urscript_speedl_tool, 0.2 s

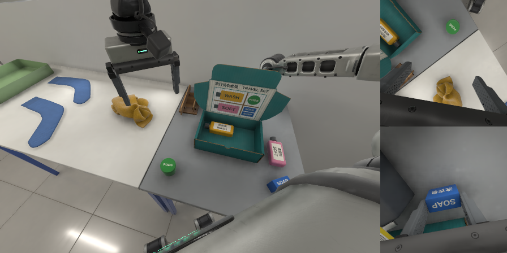R 273 431 445, 0 100 0, 96 0 -27, 55. L -92 207 276, 0 100 0, -92 0 -39, 110. Base. Head -23 50. Camera 1275, 0 77 64, 100 0 0

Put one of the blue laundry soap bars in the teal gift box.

speedl(in_tool([-0.008, -0.008, -0.189, 0.00, 0.00, 0.00]), a=5) # right
rq_move(133) # right
speedl(in_tool([0.000, 0.000, 0.000, 0.00, 0.00, 0.00]), a=5) # left
rq_move(0) # left
set_base([0.000, 0.000, 0.00])
set_head([0.00, 0.00])
